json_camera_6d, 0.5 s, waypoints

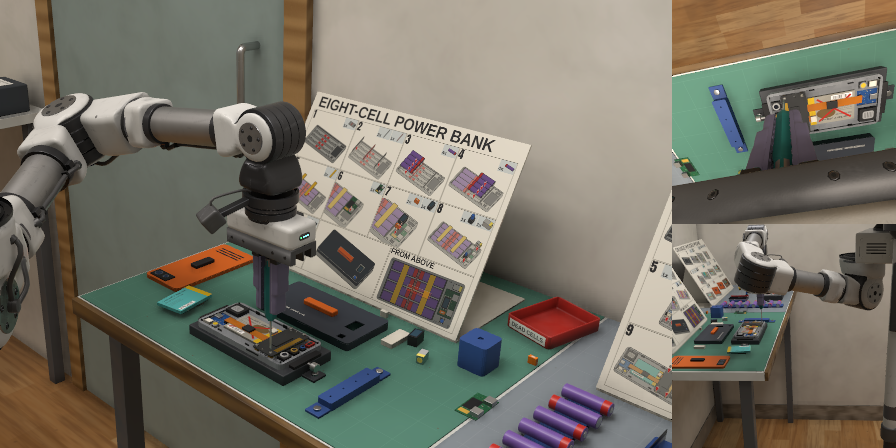R -84 98 1095, -3 92 38, -76 -27 59, 14. Base. Camera 1466, 3 -92 -38
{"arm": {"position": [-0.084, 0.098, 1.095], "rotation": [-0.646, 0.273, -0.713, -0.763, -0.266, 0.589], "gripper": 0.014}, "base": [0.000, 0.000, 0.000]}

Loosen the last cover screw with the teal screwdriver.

{"arm": {"position": [-0.083, 0.097, 1.094], "rotation": [-0.948, -0.147, 0.282, 0.317, -0.350, 0.881], "gripper": 0.000}, "base": [0.000, 0.000, 0.000]}
